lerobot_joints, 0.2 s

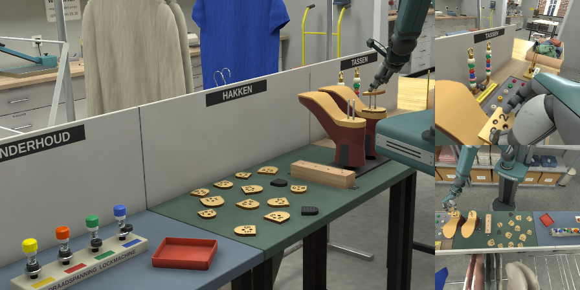R joints 22 36 105 -10 48, 676 -215 1059, 48 28 -83, 52 -85 1, 19, tips 15 22 124, 16 70 125, 6 43 74. Torso joints 738. Base. Camera -924 1005 1440, 89 -36 -28, -39 -92 -4
{"j1.pos": 22.4, "j2.pos": 36.0, "j3.pos": 104.7, "j4.pos": -9.6, "j5.pos": 47.8, "grip.pos": 20, "thumb_x.pos": 15.1, "thumb_y.pos": 22.5, "thumb_z.pos": 124.1, "index_x.pos": 15.5, "index_y.pos": 69.5, "index_z.pos": 125.3, "middle_x.pos": 6.2, "middle_y.pos": 43.5, "middle_z.pos": 74.0, "t1.pos": 738.2, "forward.pos": 0.0, "left.pos": 0.0, "turn_left.pos": 0.0}

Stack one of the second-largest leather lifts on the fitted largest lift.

{"j1.pos": 22.3, "j2.pos": 36.0, "j3.pos": 103.7, "j4.pos": -7.4, "j5.pos": 46.0, "grip.pos": 23, "thumb_x.pos": 14.4, "thumb_y.pos": 21.1, "thumb_z.pos": 124.3, "index_x.pos": 15.6, "index_y.pos": 72.1, "index_z.pos": 125.4, "middle_x.pos": 6.1, "middle_y.pos": 43.5, "middle_z.pos": 74.6, "t1.pos": 738.2, "forward.pos": 0.0, "left.pos": 0.0, "turn_left.pos": 0.0}
